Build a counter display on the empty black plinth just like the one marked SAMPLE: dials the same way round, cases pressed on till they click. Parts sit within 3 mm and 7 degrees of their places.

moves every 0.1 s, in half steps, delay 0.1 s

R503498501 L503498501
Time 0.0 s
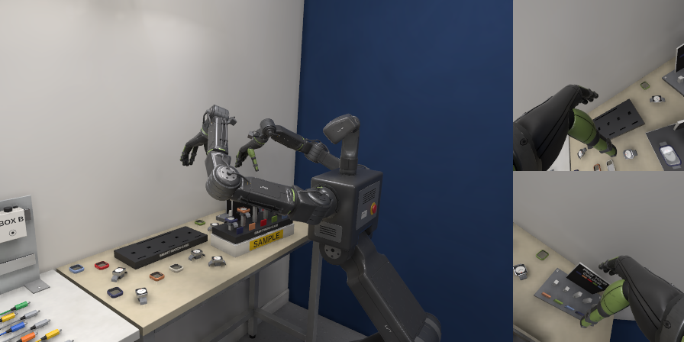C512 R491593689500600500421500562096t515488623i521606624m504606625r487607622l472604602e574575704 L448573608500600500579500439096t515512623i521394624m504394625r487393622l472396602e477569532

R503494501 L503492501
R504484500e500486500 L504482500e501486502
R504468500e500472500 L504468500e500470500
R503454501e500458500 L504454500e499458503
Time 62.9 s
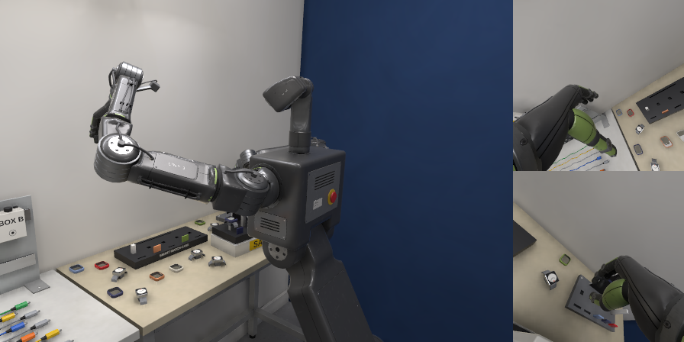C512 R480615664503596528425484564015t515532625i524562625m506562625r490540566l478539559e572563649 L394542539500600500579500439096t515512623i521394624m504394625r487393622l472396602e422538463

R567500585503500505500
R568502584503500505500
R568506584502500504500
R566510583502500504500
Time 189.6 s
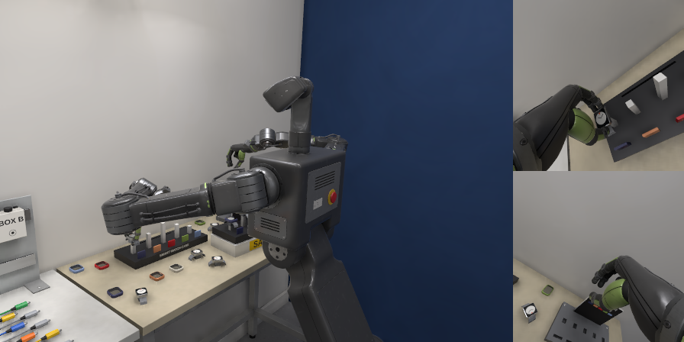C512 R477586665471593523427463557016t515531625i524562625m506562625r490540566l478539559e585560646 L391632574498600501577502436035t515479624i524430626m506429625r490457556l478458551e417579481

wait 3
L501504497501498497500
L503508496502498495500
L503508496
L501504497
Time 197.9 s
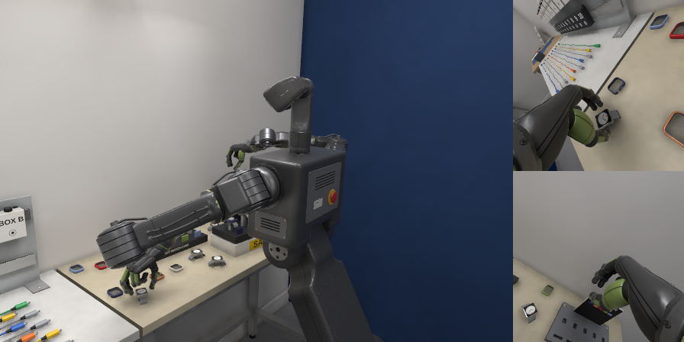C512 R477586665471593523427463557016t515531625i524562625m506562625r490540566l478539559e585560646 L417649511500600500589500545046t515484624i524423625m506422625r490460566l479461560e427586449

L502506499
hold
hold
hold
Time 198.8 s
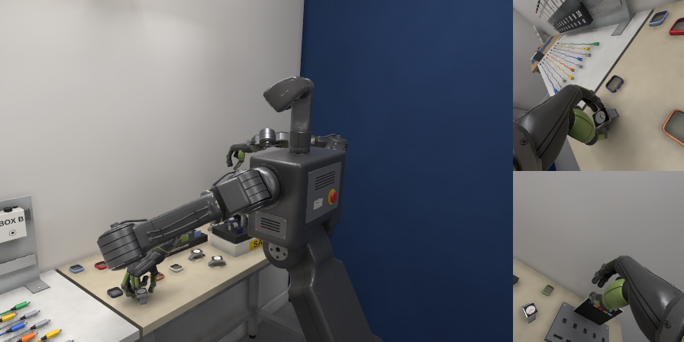C512 R477586665471593523427463557016t515531625i524562625m506562625r490540566l478539559e585560646 L417650511500600500589500545035t515478624i524429625m506427625r490460566l479461560e427586449

Li500505500m500504500
Lt500496500i500502500m500504500
Lt500501500i500499500m500504500
Lt500499500i500502500m500499500
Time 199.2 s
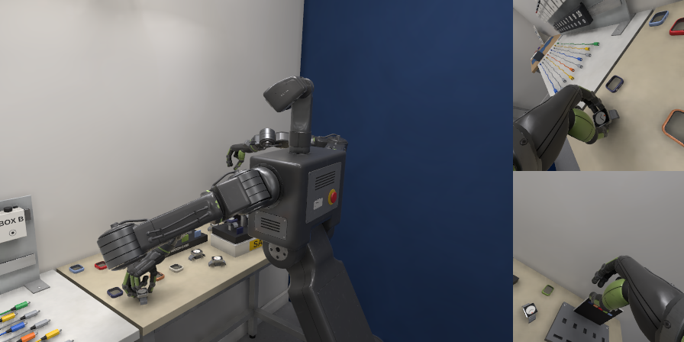C512 R477586665471593523427463557016t515531625i524562625m506562625r490540566l478539559e585560646 L417650511500600500589500545031t515477625i524431626m506431625r490460566l479461560e427586449

Lt500494499i499504499m500501499r500500499l500500499
Lt501488498i499506499m500503499r500500497l501500497
Lt501487497i499506498m500505498
Lm500505499r500500497l501500497
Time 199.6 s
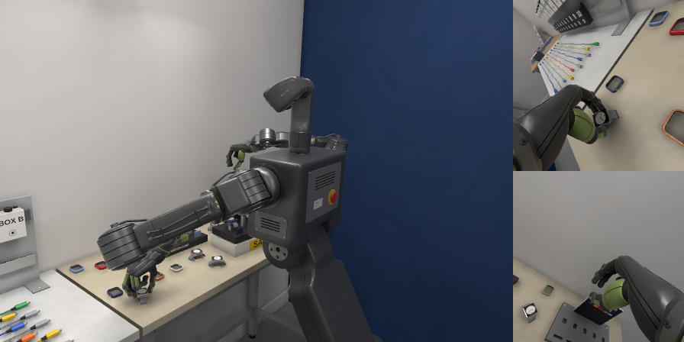C512 R477586665471593523427463557016t515531625i524562625m506562625r490540566l478539559e585560646 L417650511500600500589500545028t515475624i524432625m506431625r490460564l479461557e427586449

Li499507498r500500497l501500497
Lm500506499r500500497
Lr500500497l500500498
hold
L502496499r500499497l500500498
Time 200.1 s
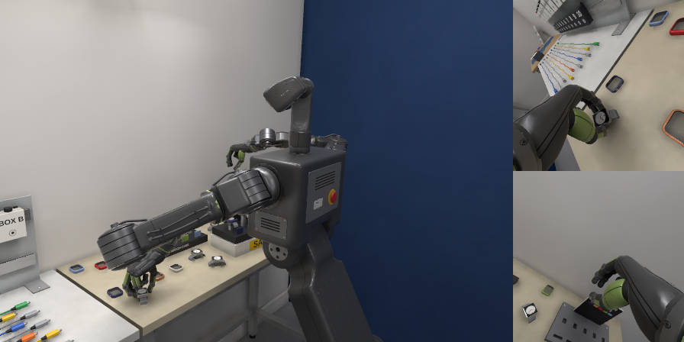C512 R477586665471593523427463557016t515531625i524562625m506562625r490540566l478539559e585560646 L417650511500600500589500545028t515475624i524432625m507432625r490460560l479461554e427586449

L501492497
L501488497
L501486497r499499498l500499499
L502488499
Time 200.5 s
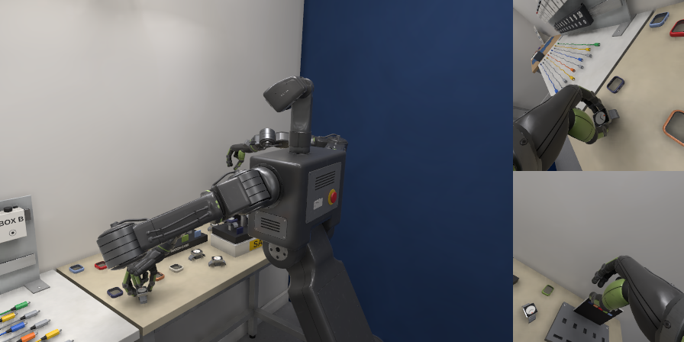C512 R477586665471593523427463557016t515531625i524562625m506562625r490540566l478539559e585560646 L417648511500600500589500545028t515475624i524432625m507432625r490459557l479460552e427585449

hold
Lr500498499l500499499
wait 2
Le493486504
Le488474506
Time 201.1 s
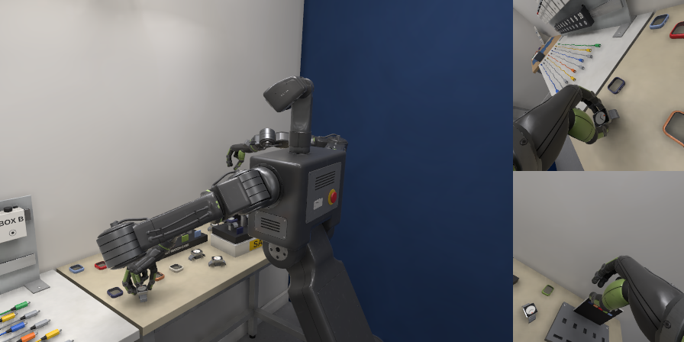C512 R477586665471593523427463557016t515531625i524562625m506562625r490540566l478539559e585560646 L417648511500600500589500545028t515475624i524432625m507432625r490457556l478459551e427584449

Le485468510
Le485466510
Le485466515
Le487468514
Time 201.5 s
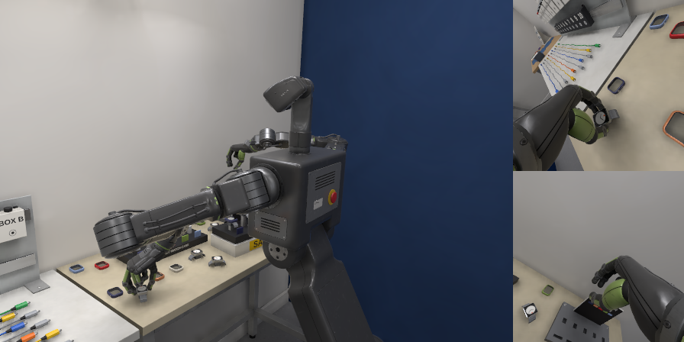C512 R477586665471593523427463557016t515531625i524562625m506562625r490540566l478539559e585560646 L417648511500600500589500545028t515475624i524432625m507432625r490457556l478459551e424577452

Le486464516
Le487464518
Le489468517
hold
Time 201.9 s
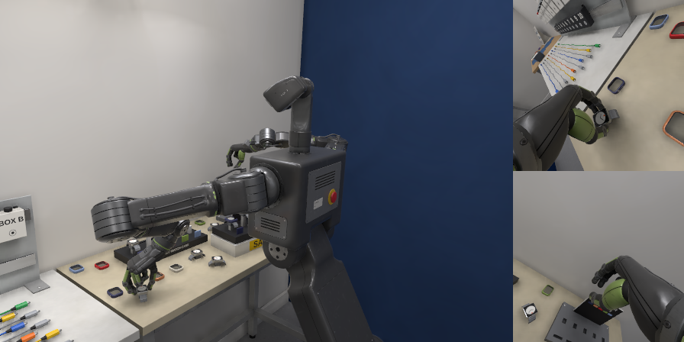C512 R477586665471593523427463557016t515531625i524562625m506562625r490540566l478539559e585560646 L417648511500600500589500545028t515475624i524432625m507432625r490457556l478459551e421570455

hold
hold
hold
L500484500
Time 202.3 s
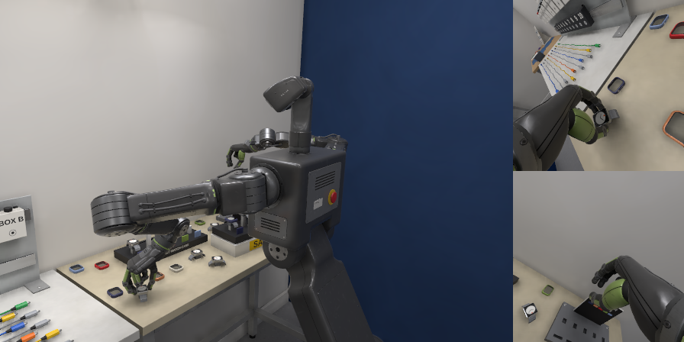C512 R477586665471593523427463557016t515531625i524562625m506562625r490540566l478539559e585560646 L417648511500600500589500545028t515475624i524432625m507432625r490457556l478459551e421570456

L500470504500498500500
L498460513500496500500e495480512
L496456522500494500500
L494454537500492500500
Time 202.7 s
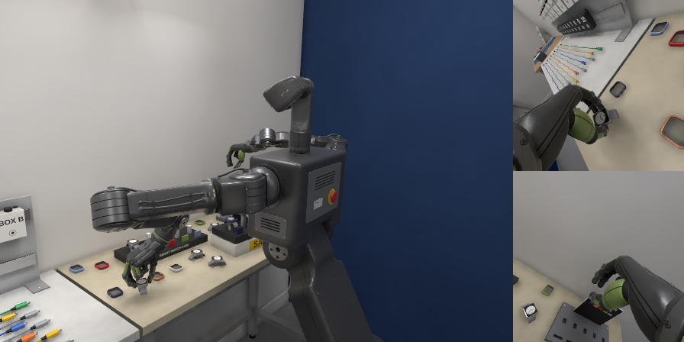C512 R477586665471593523427463557016t515531625i524562625m506562625r490540566l478539559e585559646 L417640514500600500588500547028t515475624i524432625m507432625r490457556l478459551e420566457

L491454552500490500500
L487456570500488500500
L483460581500486500500
L484466590500484500500e485484598
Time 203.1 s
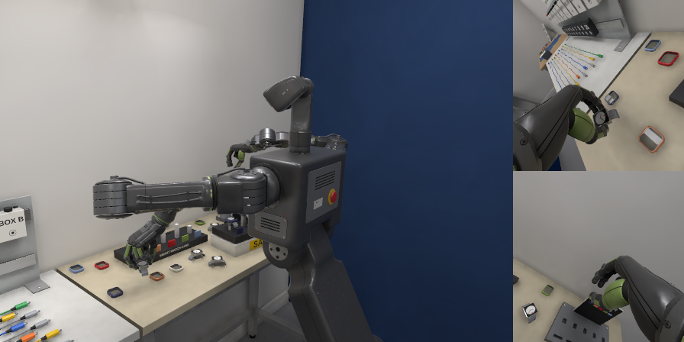C512 R477586665471593523427463557016t515531625i524562625m506562625r490540566l478539559e585559646 L414631528501600500584500555028t515475624i524432625m507432625r490457556l478459551e416564471

L484474594500484500500e494468609
L484478599500482500500e503462618
L481480602501482502500i500506499m499506497l500499500e512470618
L481484602500482500500e521476613
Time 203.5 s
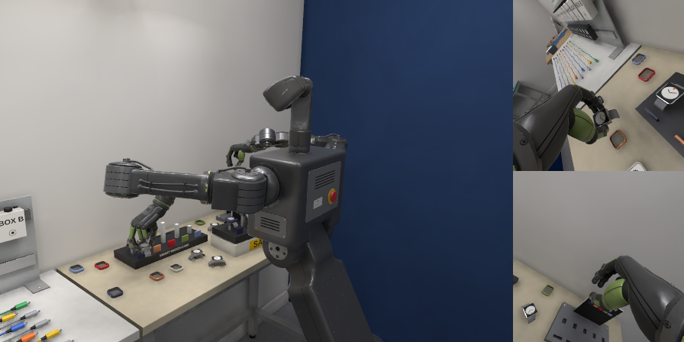C512 R477587665471593522427463557016t515531625i524562625m506562625r490540566l478539559e585559646 L410627550501600499576500565028t515475624i524433625m506432625r490457556l478458551e416557495

L479482603500482500500e530478615
L479484603501482502500e538494611
L480484601501484502500e544508606
L481488589500488500500
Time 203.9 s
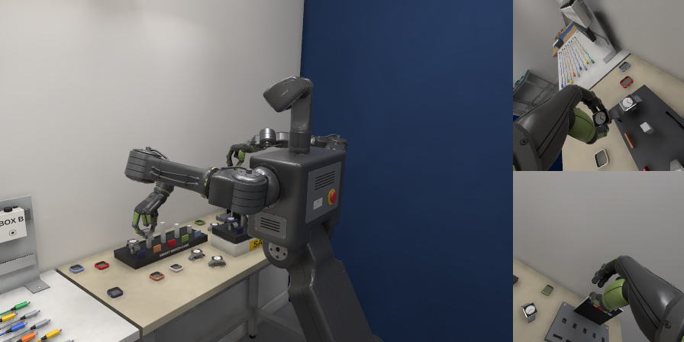C512 R477586665471593523427463557016t515531625i524562625m506562625r490540566l478539559e585560646 L405624573501600498566501575028t515476624i524433625m506432624r490457556l478458551e424555519

L483490576501490502500
L489498553501492502500
L493504531
L495506512
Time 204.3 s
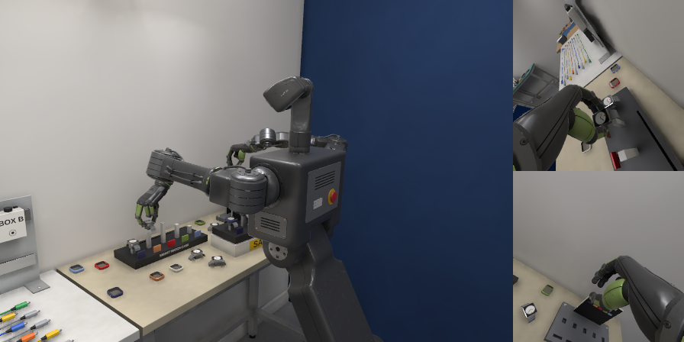C512 R477586665471593522427463557016t515531625i524562625m506562625r490540566l478539559e585560646 L403623586501600498562501578028t515476624i524433625m506432624r490457556l478458551e433559533

L498506501
L498508496503500501500
L500512496
hold
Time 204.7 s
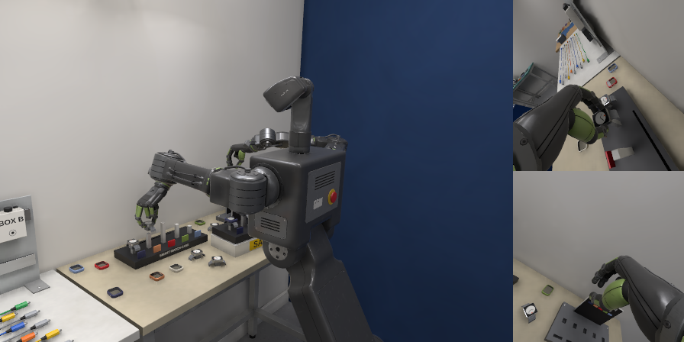C512 R477586665471593523427463557016t515531625i524562625m506562625r490540566l478539559e585560646 L402626586501600499562500579028t515476624i524433625m506432624r490457556l478458551e433561533

hold
L501498497500498500500
hold
hold
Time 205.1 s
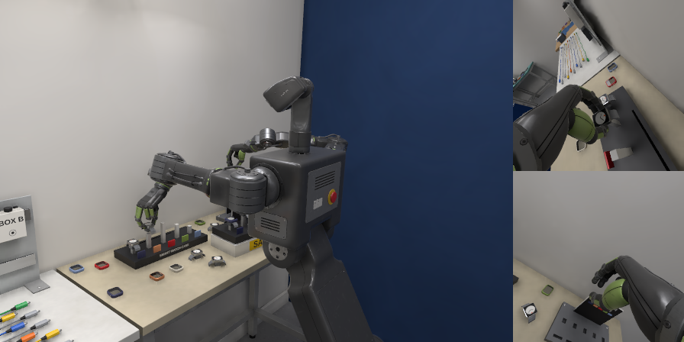C512 R477586665471593522427463557016t515531625i524562625m506562625r490540566l478539559e585560646 L402626587501600499561500579028t515476624i524433625m506432624r490457556l478458551e433561534

hold
hold
L499498494
hold
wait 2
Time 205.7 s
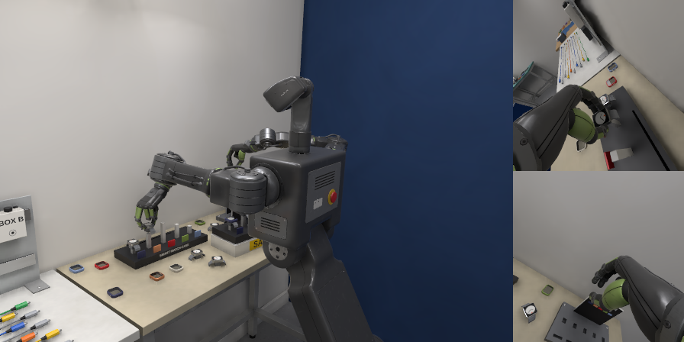C512 R477586665471593522427463557016t515531625i524562625m506562625r490540566l478539559e585560646 L402626586501600499561500579028t515476624i524433625m506432624r490457556l478458551e433561534

hold
Lm500505499
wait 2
L502504495499502503500
L503508494500504504500
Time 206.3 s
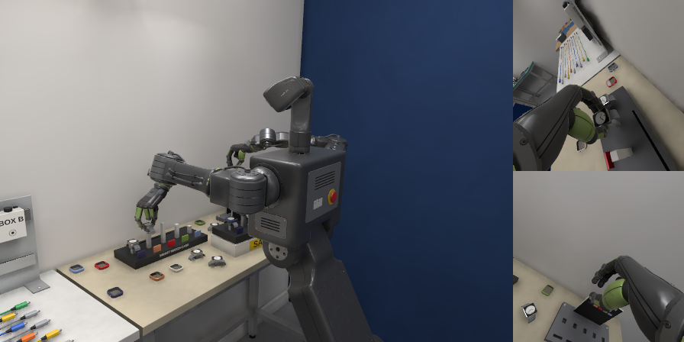C512 R477586665471593522427463557016t515531625i524562625m506562625r490540566l478539559e585560646 L402626586500600499561501579028t515475624i524433625m506432625r490457556l478458551e433561534

L502508495
L500504496
L501504497
L501504497
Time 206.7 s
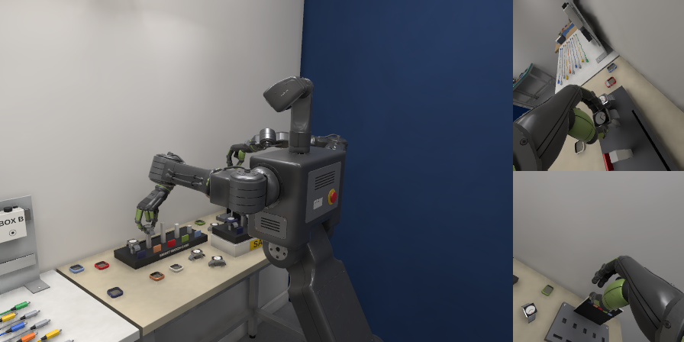C512 R477586665471593522427463557016t515531625i524562625m506562625r490540566l478539559e585560646 L402628586499600499563502578028t515475624i524433625m506432625r490457556l478458551e433562533

L501504497
L501504497
L501502497
hold
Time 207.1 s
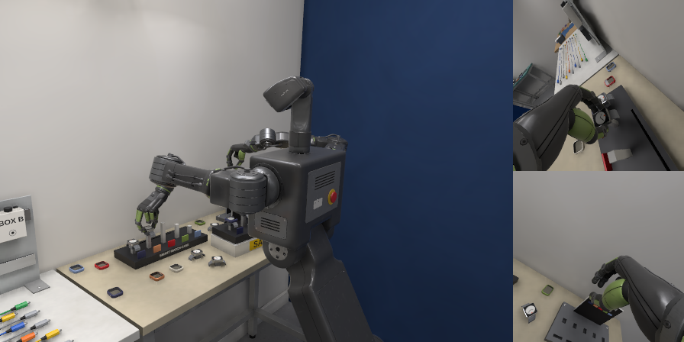C512 R477586665471593522427463557016t515531625i524562625m506562625r490540566l478539559e585560646 L402630586499600499563502578028t515475624i524433625m506432625r490457556l478458551e433563533

hold
L501502497
L501506497
L503508496
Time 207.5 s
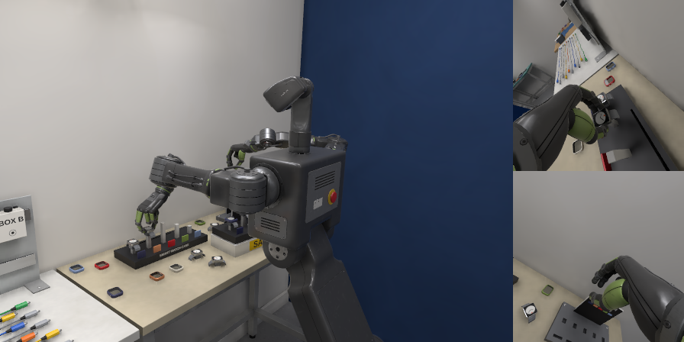C512 R477586665471593522427463557016t515531625i524562625m506562625r490540566l478539559e585560646 L402630586499600499563502578028t515475624i524433625m506432625r490457556l478458551e433563534

L502506495
hold
hold
hold
Lt501494499i499503499m500503499
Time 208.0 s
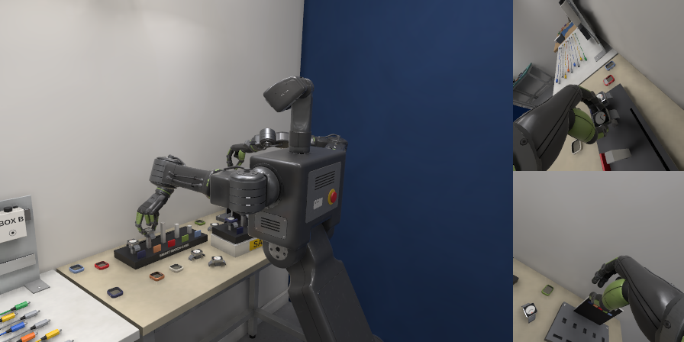C512 R477586665471593523427463557016t515531625i524562625m506562625r490540566l478539559e585560646 L402631586499600499563502578028t515475624i524433625m506432625r490457556l478458551e433564533

Lt500499500i500501500m500501500
Lt500502500i500498500m500498500
Lt500504500i500496500m500495500
Lt500508500i500490500m500491500r500501502l500501501
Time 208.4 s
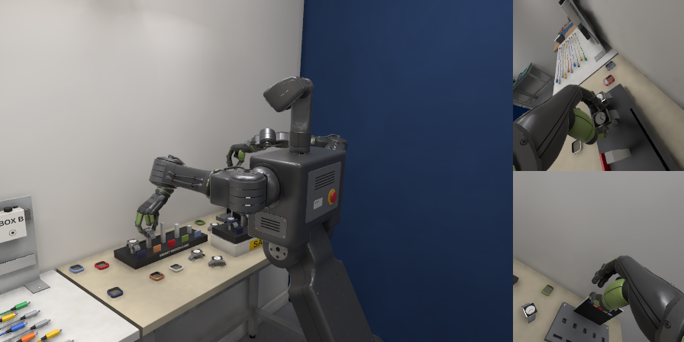C512 R477586665471593522427463557016t515531625i524562625m506562625r490540566l478539559e585560646 L402632586499600499563502578035t515479624i524429625m506428625r490457556l478458551e433564533

Lm500493500r500503503l501502504
L501498497t500504500i500495500r500502506l500501503
Lr500501504l501502505
Ll500500503
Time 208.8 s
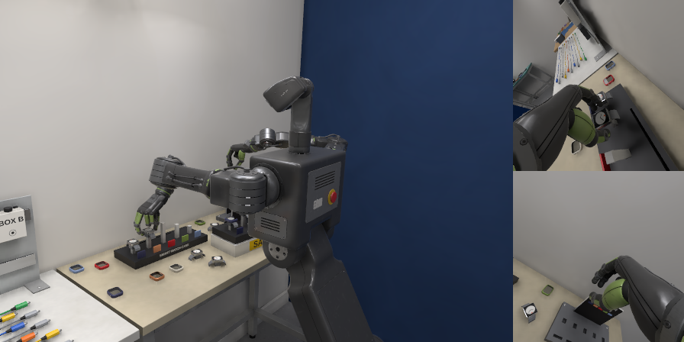C512 R477586665471593522427463557016t515531625i524562625m506562625r490540566l478539559e585560646 L402632586499600499563502578047t515484624i524422626m506422625r490460561l478460555e433564534

Lr500500502l500500503
Lr500500502l500500502
Lr500500502
Lr500500502l501500501
L501492497r500500502l501500501
L501482497r500500502
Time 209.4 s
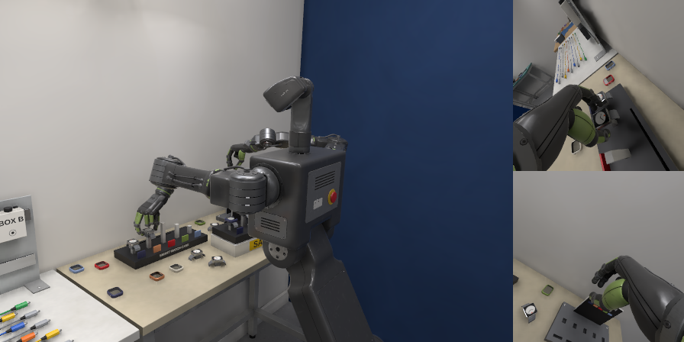C512 R477586665471593522427463557016t515531625i524562625m506562625r490540566l478539559e585560646 L402632586499600499563502578047t515484624i524422626m506422625r490460564l478460559e433564534

L503474496500502500500l500501501
L503472496500506500500
L507474496500508500500
L513478495500510500500
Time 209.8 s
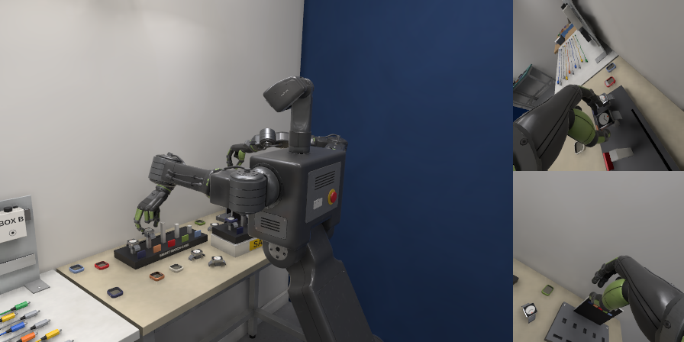C512 R477586665471593522427463557016t515531625i524562625m506562625r490540566l478539559e585560646 L403627586499600499565502576047t515484624i524422626m506422625r490460566l478461560e432560532

L528484492500520500500e490476485
L544484493500532500500e487468480
L556486491500542500500
L562490493502550499500
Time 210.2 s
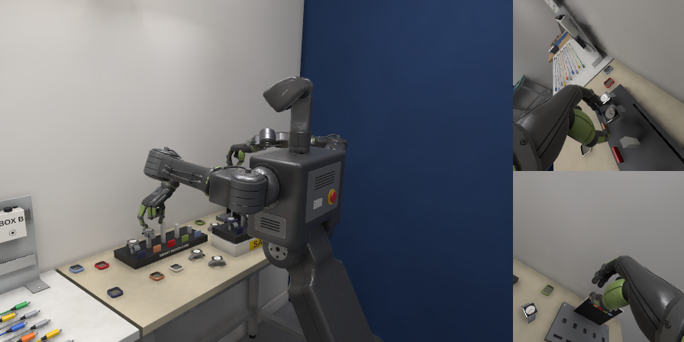C512 R477586665471593522427463557016t515531625i524562625m506562625r490540566l478539559e585559646 L410623585498600499578502563047t515484624i524422626m506422625r490460566l478461560e429554527

L563496492501554497500
L561498491499554498500
L557498493499554498500
L554500495499552498500e493482481
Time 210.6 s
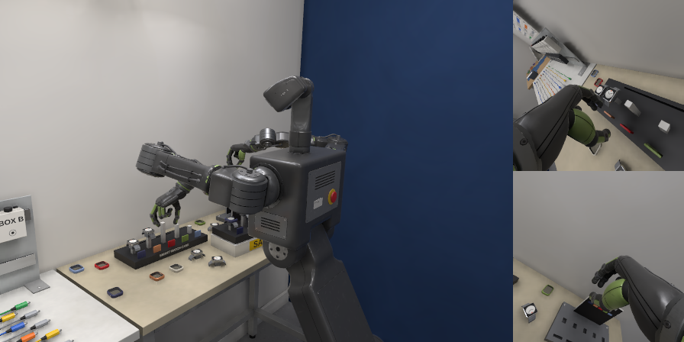C512 R477586665471593522427463557016t515531625i524562625m506562625r490540566l478539559e585559646 L423623584498600500596502528047t515484624i524422626m506422625r490460566l478461560e426551521

L553502493501552497500e493486481
L552504491502552499500e493490481
L550508492500550500500e495492487
L546512494499548498500
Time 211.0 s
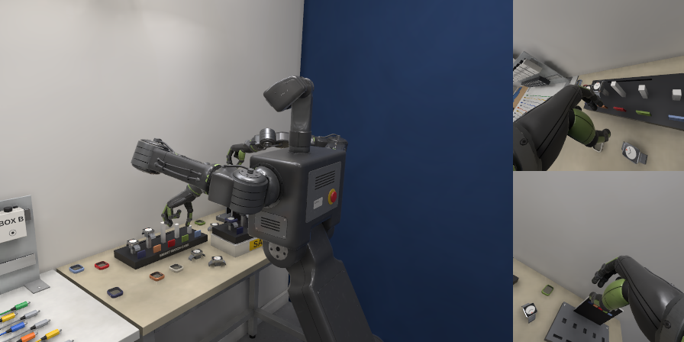C512 R477586665471593522427463557016t515531625i524562625m506562625r490540566l478539559e585560646 L436624583499600500599501485047t515484624i524422626m506422625r490460566l478461560e425548518

L542516494499546498500
L537522494499542498500
L535528493502540499500
L531534495502540499500
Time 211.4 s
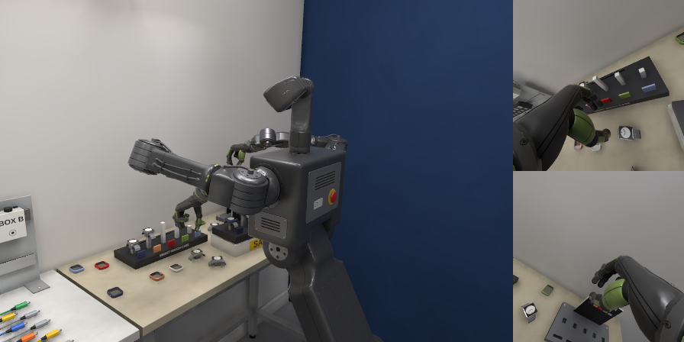C512 R477586665471593522427463557016t515531625i524562625m506562625r490540566l478539559e585560646 L443628583499600500591500458047t515484624i524422626m506422625r490460566l478461560e423550515

L527540495499540498500e495516494
L518544495500538500500e494518492
L512544496500534500500e493522490
L507540496500526500500e495520494
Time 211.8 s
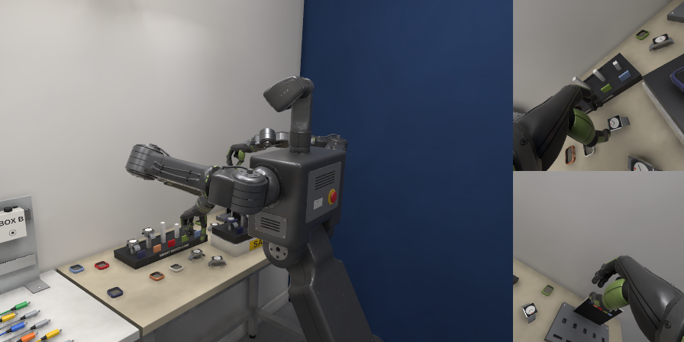C512 R477586665471593522427463557016t515531625i524562625m506562625r490540566l478539559e585560646 L448637582500600500574500433047t515484624i524422626m506422625r490460566l478461560e422554514

L503530496502518499500e497518495
Re498496501 L503520496502510499500e498518496
L500512496
L499502498
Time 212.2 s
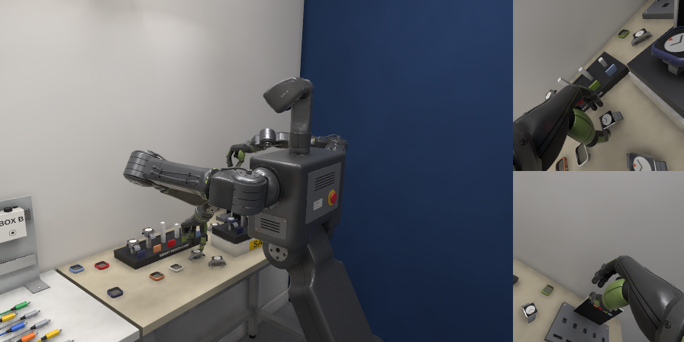C512 R477586665471593523427463557016t515531625i524562625m506562625r490540566l478539559e585559646 L449644582500600500566500425047t515484624i524422626m506422625r490460566l478461560e421557513

hold
L501498497500500500500
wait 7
L500498500
hold
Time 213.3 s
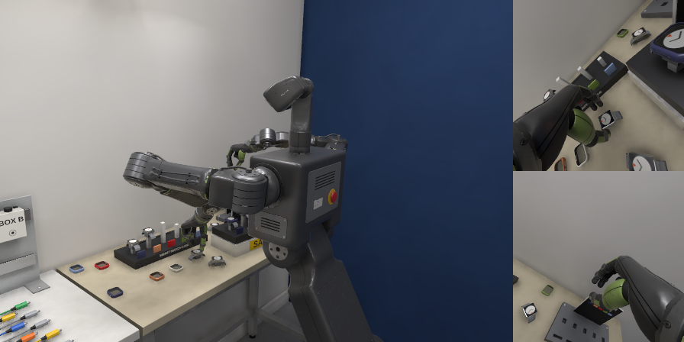C512 R477586665471593522427463557016t515531625i524562625m506562625r490540566l478539559e585559646 L448644582500600500566500425047t515484624i524422626m506422625r490460566l478461560e421557513

hold
hold
L501506497
L499514498
L499520498
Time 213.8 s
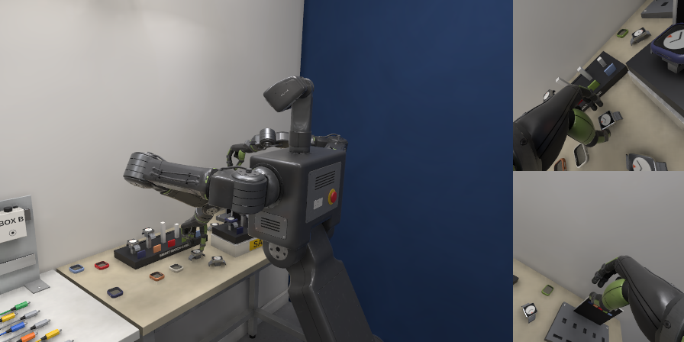C512 R477586665471593522427463557016t515531625i524562625m506562625r490540566l478539559e585559646 L448646582500600500566500425047t515484624i524422626m506422625r490460566l478461560e421559513

L499520498
L501518497
L501514497
hold
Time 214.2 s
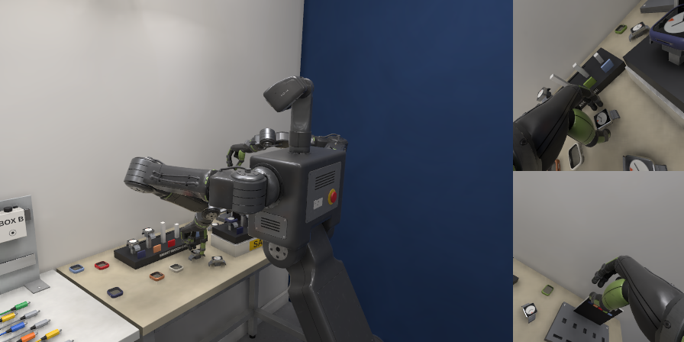C512 R477586665471593522427463557016t515531625i524562625m506562625r490540566l478539559e585559646 L448650583500600500566500425047t515484624i524422626m506422625r490460566l478461560e421562514

hold
L500498496
hold
hold
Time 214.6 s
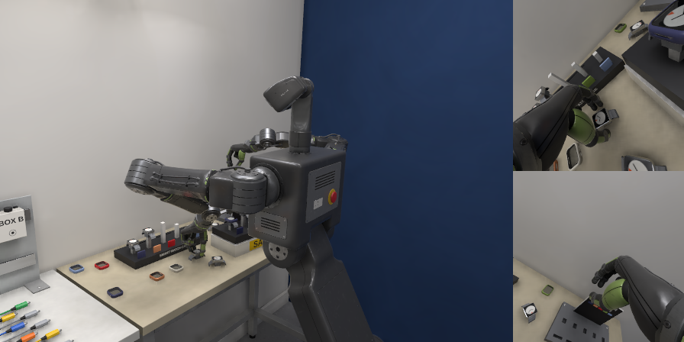C512 R477586665471593522427463557016t515531625i524562625m506562625r490540566l478539559e585559646 L448650582500600500566500425047t515484624i524422626m506422625r490460566l478461560e421562514

hold
Lt500495500i500506500m500505500
hold
Lt500495500i500506500m500505500
Lt500496500i500506500m500505500
Lt500496500i500506500m500504500
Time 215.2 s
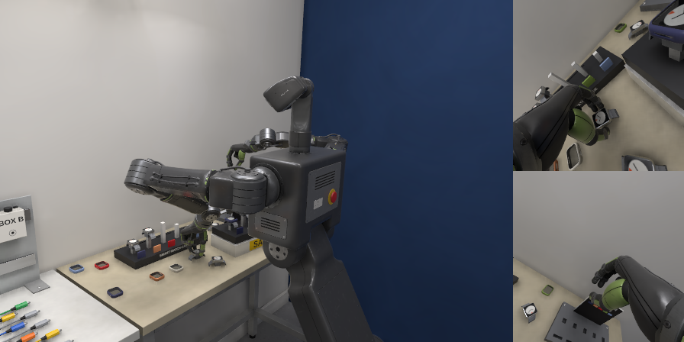C512 R477586665471593522427463557016t515531625i524562625m506562625r490540566l478539559e585559646 L448650582500600500566500425036t515479624i524429626m506428625r490460566l478461560e421562514

Lt500496500i500506500m500504500
Lt500501500i499501500m500504500
Lm500505500
Lt500496499i499504499m500500499
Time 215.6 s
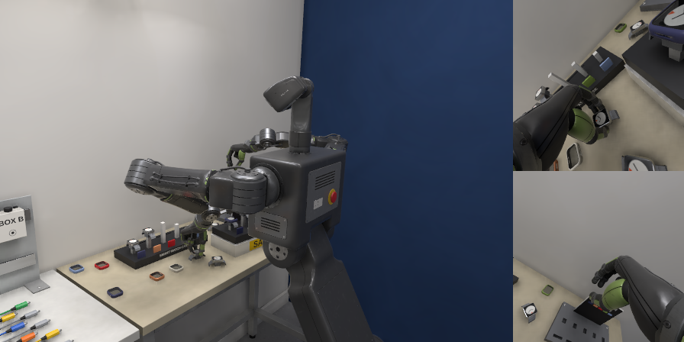C512 R477586665471593522427463557016t515531625i524562625m506562625r490540566l478539559e585559646 L448650582500600500566500425031t515479625i524433626m506433625r490460566l478461560e421562514

Lt501489498i500506499m500500499r500500499l501500499
Lt501485497i500507498m500502498r500500497l501500497
Li499507498m500504499
Lt501488498m500505499r500500497l501500497
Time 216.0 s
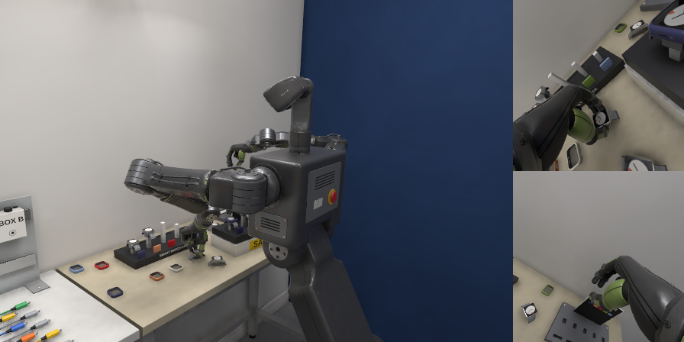C512 R477586665471593522427463557016t515531625i524562625m506562625r490540566l478539559e585559646 L448650582500600500566500425028t515476624i524434626m506432625r490460563l479461557e421562514

Lr500500497l501499497
Lt502488498
Lr500500497l500500498
Ll500500498
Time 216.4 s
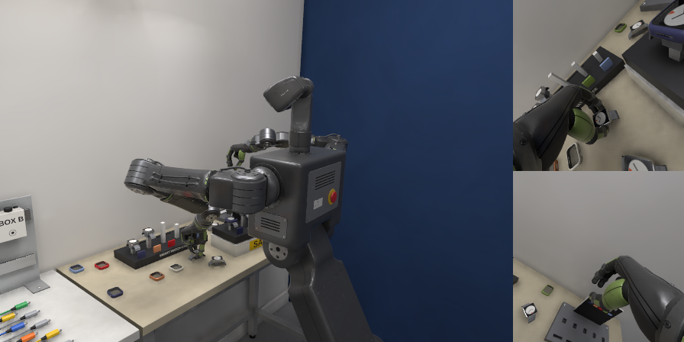C512 R477586665471593522427463557016t515531625i524562625m506562625r490540566l478539559e585559646 L448650582500600500566500425028t515477624i524434626m507432625r490460561l479460555e421562514

L501492497i499508498r500499497l500500498
L501482497e500484500
L499466498502506499500e500468496
L499448498502512499500r499499499l500499499e495456482
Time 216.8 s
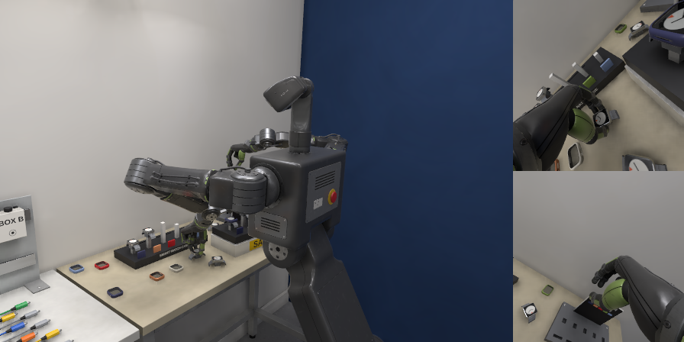C512 R477586665471593522427463557016t515531625i524562625m506562625r490540566l478539559e585559646 L448648582500600500566500425028t515477624i524434626m507433625r490459558l479460552e421559513

L499426498500520500500e493442470
L499404498500530500500e498422461
L496392500500538500500r500499499l500499499e502412452
L492390502500544500500e510408445
